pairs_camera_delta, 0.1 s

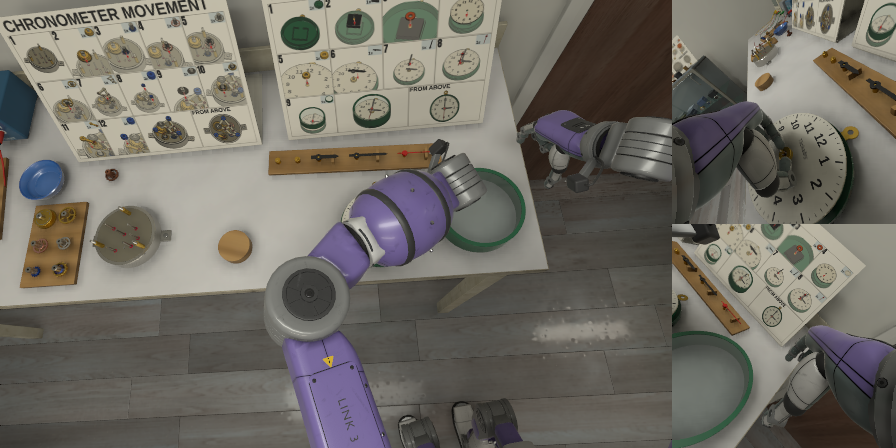R 357 -115 725, 8 33 94, -36 -87 33, 56, tips 15 -2 125, 15 95 125, 6 44 74, -10 40 66. L 85 4 786, 8 32 94, 99 -14 -4, 6, tips 18 -30 106, 18 -60 108, 6 -43 71, -10 -40 63. Base. Camera 777, -8 -32 -94

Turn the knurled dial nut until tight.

R: position x=+0 y=+0 z=+0 grip=-1 index index_x=+0 index_y=+1 index_z=+0 middle middle_x=+0 middle_y=+0 middle_z=-1 ring ring_x=+0 ring_y=+0 ring_z=+0 | L: position x=-2 y=-1 z=+2 rotation rx=+2.1 ry=+8.7 rz=+25.5 grip=-6 thumb thumb_x=+0 thumb_y=-2 thumb_z=-1 index index_x=+1 index_y=+4 index_z=-2 middle middle_x=+0 middle_y=+0 middle_z=-2 ring ring_x=+0 ring_y=+0 ring_z=-2 | base forward=+0 left=+0 turn_left=+0.0
